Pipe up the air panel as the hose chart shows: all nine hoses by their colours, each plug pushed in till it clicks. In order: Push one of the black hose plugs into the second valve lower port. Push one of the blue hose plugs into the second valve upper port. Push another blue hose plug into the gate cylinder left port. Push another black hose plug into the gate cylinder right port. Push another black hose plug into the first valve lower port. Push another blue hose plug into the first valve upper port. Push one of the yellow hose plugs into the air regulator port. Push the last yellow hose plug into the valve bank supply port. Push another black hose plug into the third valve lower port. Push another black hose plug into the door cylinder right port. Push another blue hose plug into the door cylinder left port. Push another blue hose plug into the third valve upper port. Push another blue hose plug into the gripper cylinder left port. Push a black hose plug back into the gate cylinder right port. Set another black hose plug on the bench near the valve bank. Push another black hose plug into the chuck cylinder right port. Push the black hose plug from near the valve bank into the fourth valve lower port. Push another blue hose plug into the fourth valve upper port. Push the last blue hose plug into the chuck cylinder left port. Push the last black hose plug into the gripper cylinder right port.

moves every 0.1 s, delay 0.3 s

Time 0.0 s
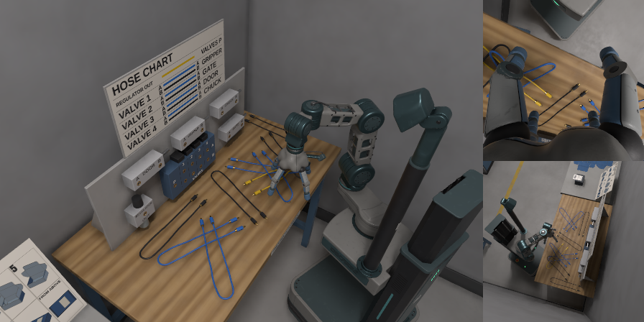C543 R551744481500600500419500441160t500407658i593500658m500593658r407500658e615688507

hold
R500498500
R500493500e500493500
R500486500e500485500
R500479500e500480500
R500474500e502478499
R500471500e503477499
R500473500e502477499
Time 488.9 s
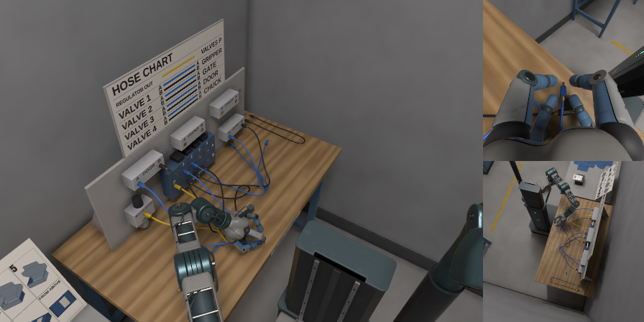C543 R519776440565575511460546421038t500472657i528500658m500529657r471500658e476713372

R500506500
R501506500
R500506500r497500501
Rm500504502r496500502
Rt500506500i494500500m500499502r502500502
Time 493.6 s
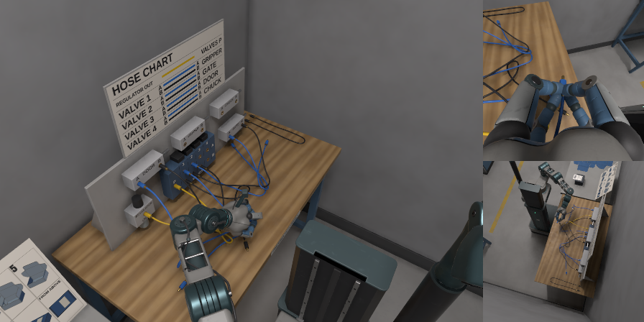C543 R516749441557564551514554417006t500489651i506500650m500514653r484500655e486699344

B454500499
B447500500
B443500500
B442500500
B445500500
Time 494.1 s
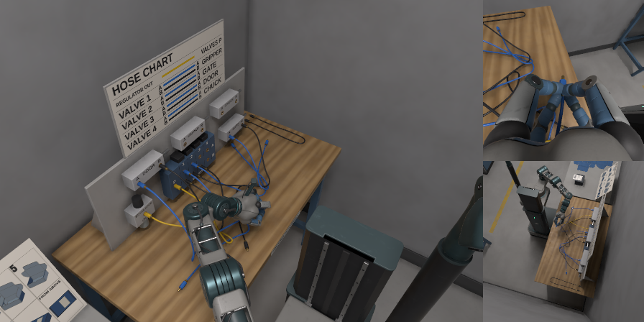C543 R528749461557564551514554417006t500489651i506500650m500514653r484500655e497699360

B452500500
B463500500
B476500500
hold
hold
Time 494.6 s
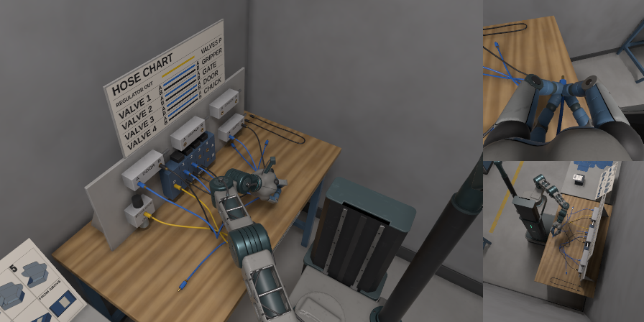C543 R542749483557564551513554417006t500489651i506500650m500514653r484500655e512699384

hold
hold
hold
hold
hold
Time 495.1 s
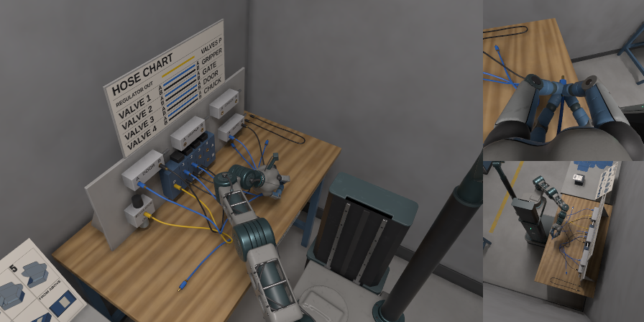C543 R543749483557564551514554417006t500489651i506500650m500514653r484500655e513699386

hold
R498498501500497500500
R496496503500493500500
R494494505500489500500
R491492506500485500500t500513493
R489490507500482500500
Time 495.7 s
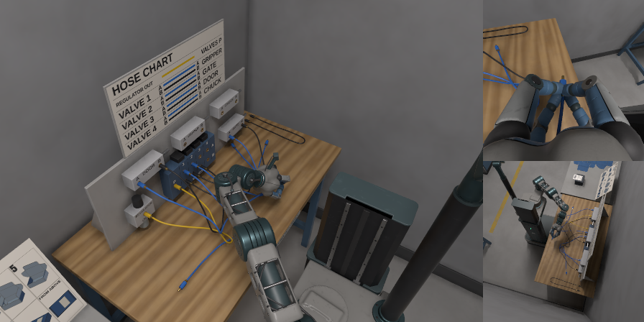C543 R542748484555564553516554418006t500489651i506500650m500514653r484500655e515698384

R489489508500481500500e521474485
R489489509500481501500t500513492i480500486m500472481e517462489
R488490508500481501500e514463491
R488490508500481501500r531500479e513470492
R489490508500480501500e513475495
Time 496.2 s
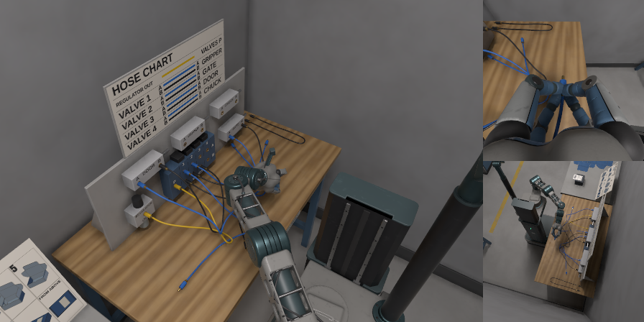C543 R536743488538564567540554426006t500489652i506500650m500514653r484500655e524688377

R489490508500480501500e512479498
R488490508500481501500e509483500
R485492509500481500500e507490504
R482494510500480500500e505492507
R479496511500480501500e503495511
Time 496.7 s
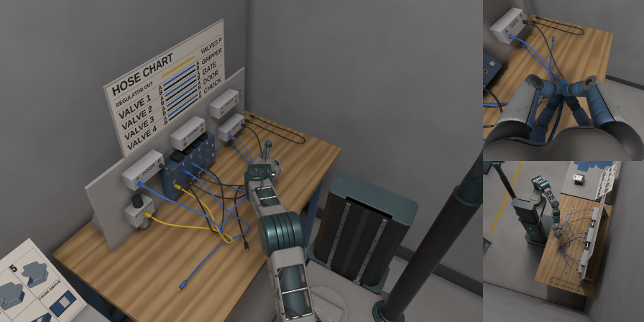C543 R528738493510564576565554446006t500489652i506500650m500514654r484500655e529676375

R477499511499480501500e501497515
R475500511499480500500e499498519
R475500511500480500500e499499522
R475500511500481501500e499501525
R475500512500481501500e499502528
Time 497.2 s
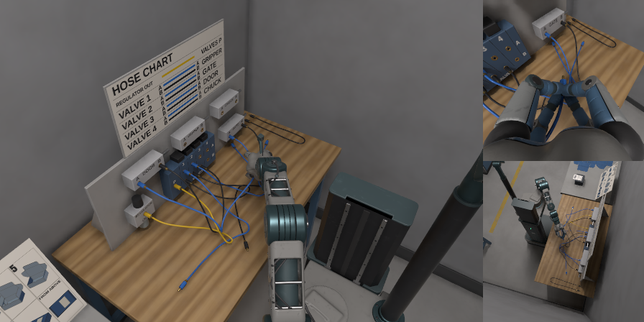C543 R518736498485565575579554469006t500489652i506500650m500514654r484500655e530673381

R474500512500480501500
R474502512500480501500
R472506512500480501500
R469511513500480501500
R466516514500481500500
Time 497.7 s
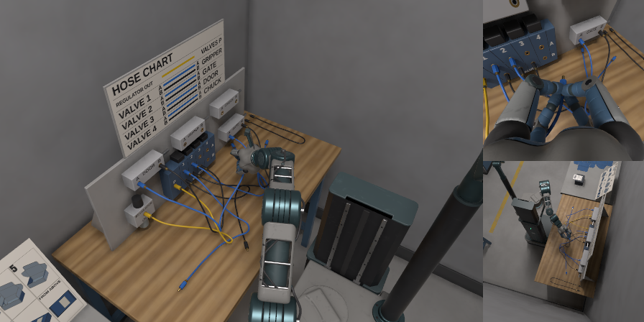C543 R501736504458565564584554502005t500489652i506500650m500514654r484500655e530676395

R464519514500482500500
R465519514500485501500
R469517514500489501500
R477512512500494500500
R485508509
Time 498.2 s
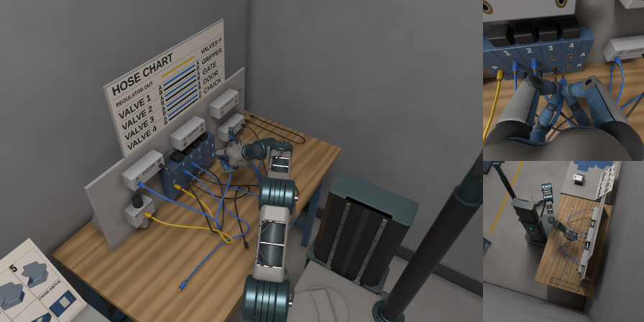C543 R483745511440565546579554528005t500489652i506500650m500514654r484500655e528687415

R493504505
R498502502
R500500501
hold
hold
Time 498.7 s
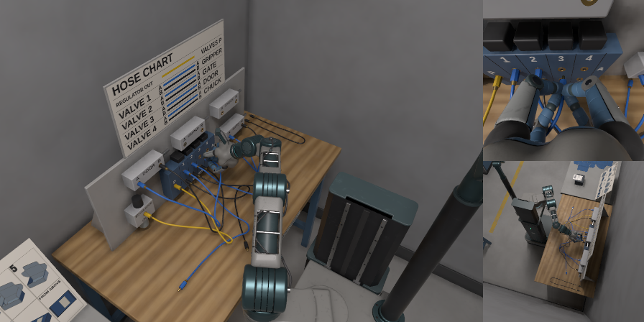C543 R475749515437565543578554533005t500489652i506500650m500514654r484500655e525691422

hold
hold
hold
R501499501
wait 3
R499502499502499504500
R499503499505498508500
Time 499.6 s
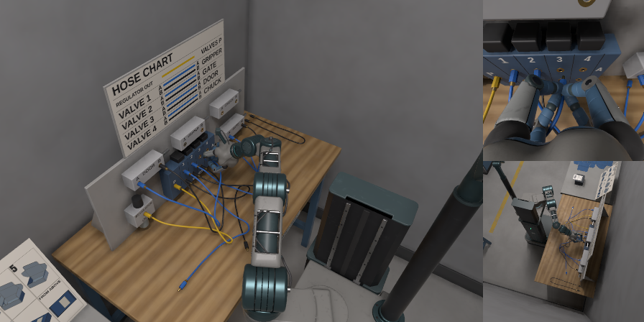C543 R475748515437565543578554532005t500489652i506500650m500514654r484500655e525691422

R499505500506497510500
R498504500506497510500
R499503500504498507500
Re503508500
hold
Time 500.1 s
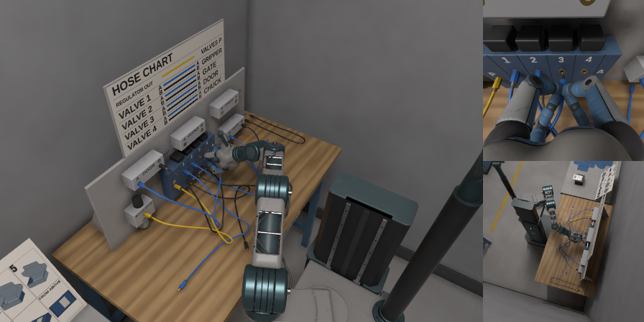C543 R474749515429555545570560539005t500489652i506500650m500514653r484500655e528695423

hold
hold
R498499501500499498500
R496497501499499497500
R496498502
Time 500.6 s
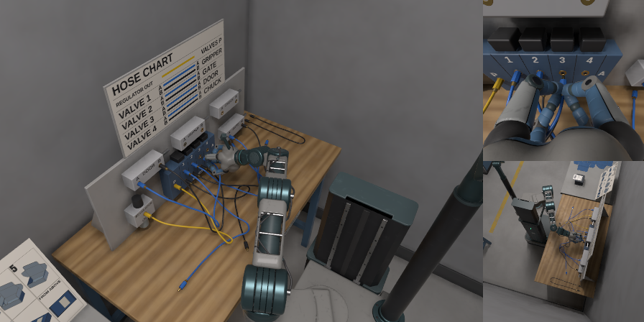C543 R474750515426550546567562541005t500489652i506500650m500514653r484500655e529697423

R497500502499500499500
R498501502
R497500501
R498500501
R498500501
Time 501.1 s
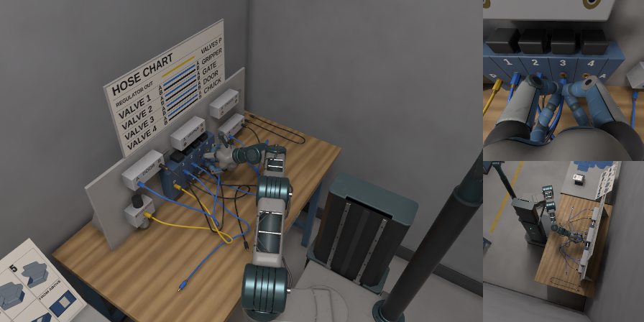C543 R472749516428553544569560541005t500489652i506500650m500514653r484500655e528696424

hold
hold
R497499502
R495499503
R493500504
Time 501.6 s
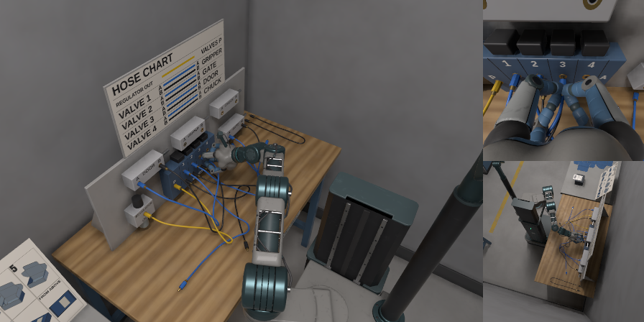C543 R472749516428553544569560541005t500489652i506500650m500514653r484500655e527697424

R492500505
R492499505
R492499504
R492500504
R492501503
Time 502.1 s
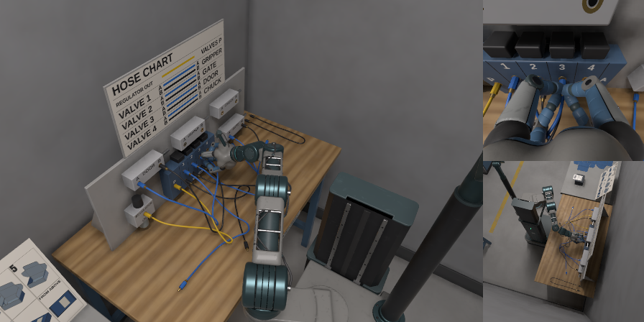C543 R471749517428554544569560540005t500489652i506500650m500514653r484500655e526697426

R497502502
R499501500
R499501500
hold
hold
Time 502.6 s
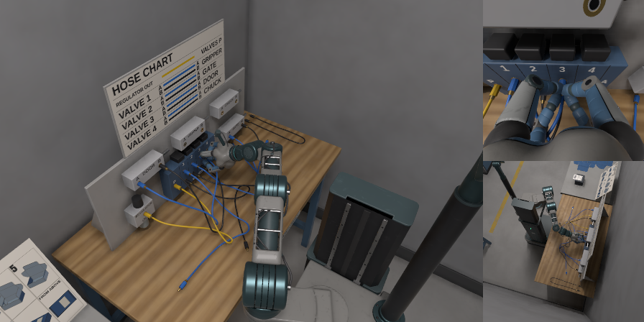C543 R470749517428553544569560541005t500489652i506500650m500514653r484500655e526697426

R500500500t500511494i483500489m500476484r528500482
R501500499t500500499i498500498m500490494r513500492
Rt500487504i516500505m500508502r495500500
Rt500483505i522500507m500514504r488500502
R501500500m500516504r487500502
R502498500m500511503
R505493497m500504501r496500501
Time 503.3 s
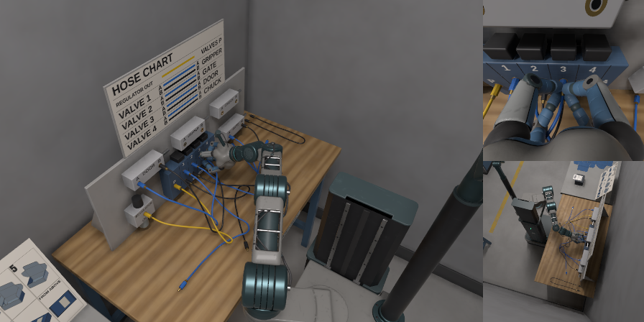C543 R470749517428553544569560541028t500475656i521500655m500522656r477500656e526697425

R511488492500499500500r500500501
R519481484500497500500m500499500r501500500
R526475476500494499500
R527472470499490499500
R525473465499488499500e519485493
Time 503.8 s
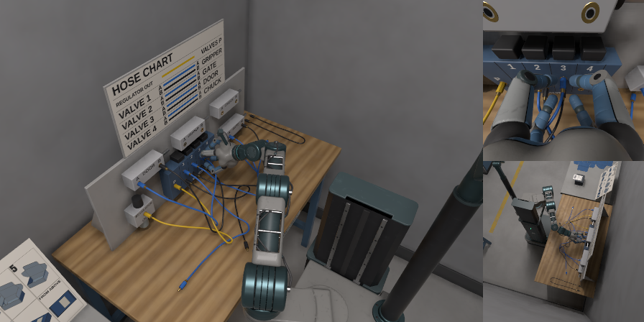C543 R476743512427553542568560543038t500472657i528500657m500529658r471500658e529693423

R522477462499486498500
R518481458499484498500e515483498
R513488455498483498500e511477498
R507494452499483499500e507474495
R503498448499482499500e503468493
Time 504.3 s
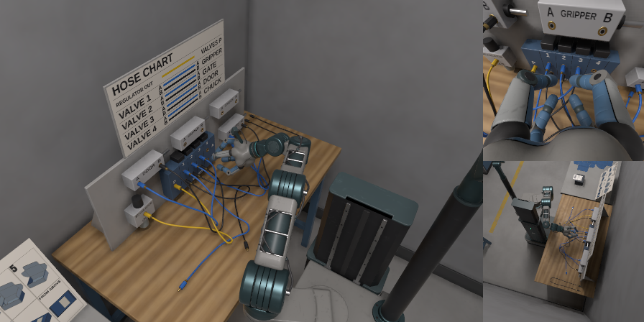C543 R487731494421556526560558556038t500472657i528500657m500528658r471500657e538684417

R502499446499482499500e502465495
R502500447499482499500
R501500447499482499500
R499501447499482498500
R497504449499482498500e498480494
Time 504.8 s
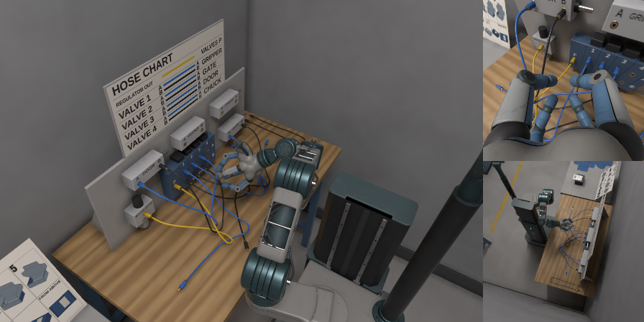C543 R489730464418557499539557572038t500472657i528500657m500528658r471500657e540667412

R491509451499481499500e495486496
R485513455499480500500e493492499
R479517455499480500500e490496502
R478519457499481499500e486499499
R478519457500481499500e482503498
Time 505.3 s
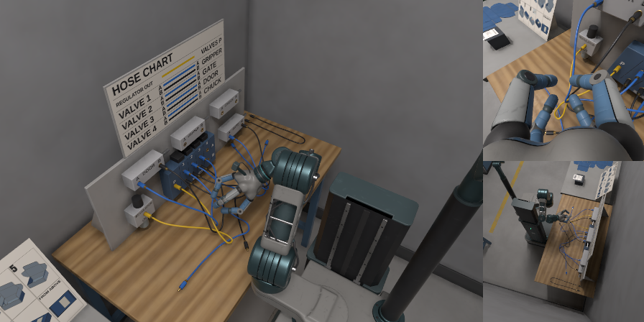C543 R486733439423558475517557580038t500472657i528500657m500528658r471500657e537659408

R477520457500481500500
R476523461500482500500
R476526465500482499500
R475531472500482499500
R475536478500482500500
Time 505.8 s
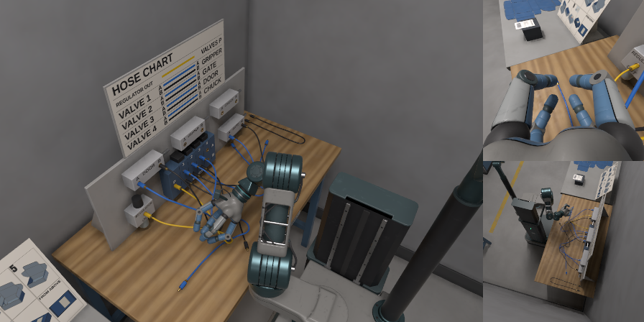C543 R474744416436558450489557581038t500472657i528500657m500528658r471500657e528661409

R478539483500485500500
R481537485501488500500
R488528488501493500500
R494518493501497499500
R499508497
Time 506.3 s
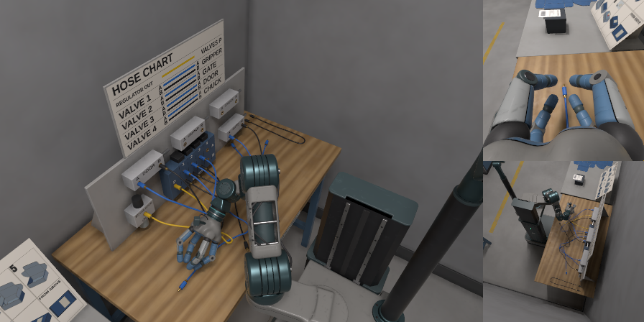C543 R461765403455558432464558573038t500472657i528500657m500528658r471500657e514672419

R500502499
hold
hold
R499507499500499500500
R497515499
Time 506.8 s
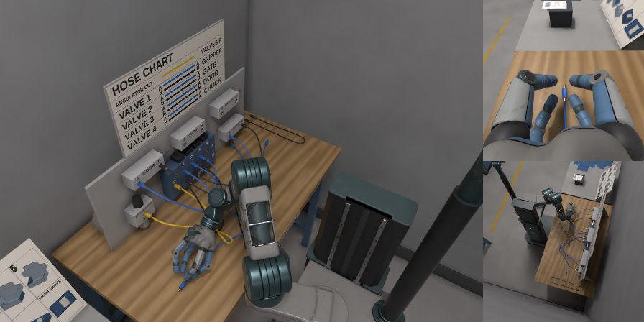C543 R460768402456559432463557573038t500472657i528500657m500528658r471500657e511675420

R497520499500499500500
R498520499500499500500
R499515499
R499511499
R500508499
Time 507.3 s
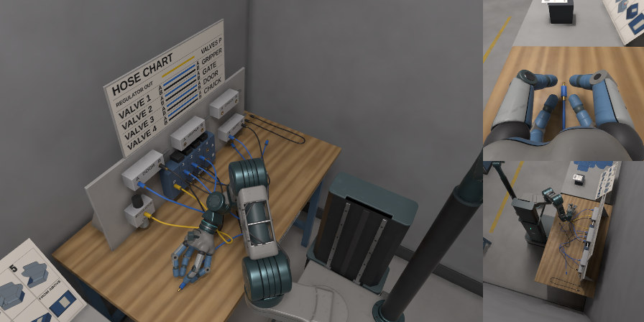C543 R459776401458559431462558572038t500472657i528500657m500528658r471500657e509680423

R500506500
R500506500
R500505500m500504501
Rr495500502
Rm500507502r494500503
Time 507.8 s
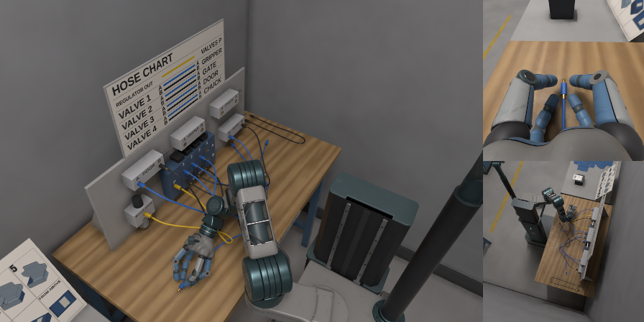C543 R459779401458559431461557572034t500472657i528500657m500524656r475500656e508683425

Rm500508503r493500503
Rm500509503r492500503
Rt500506500i494500500m500501503r500500503
R499504500t500503499i497500499m500501501r499500501
R499505500t500509496i487500494m500490496r510500496
R500505499t500516492i476500488m500479489r521500489
R500504499t500517492i475500487m500477488r523500488
R500501500t500515492i478500486m500476485r524500485
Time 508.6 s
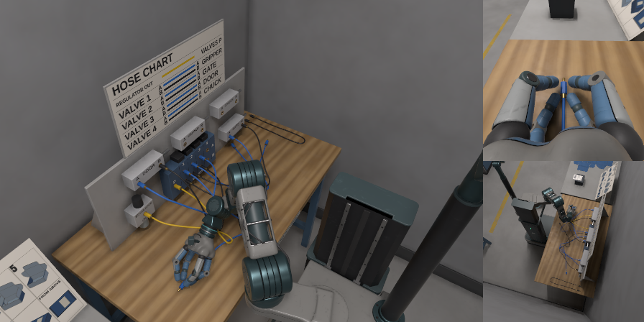C543 R459781401458559431462557573020t500479655i520500654m500518654r482500654e508683425

Rt500511494i483500489m500474483r526500483
Rt500511494i483500489m500474483r526500483
Rr526500482
Rt500511494m500474482r526500482
Ri483500488m500473482r526500482
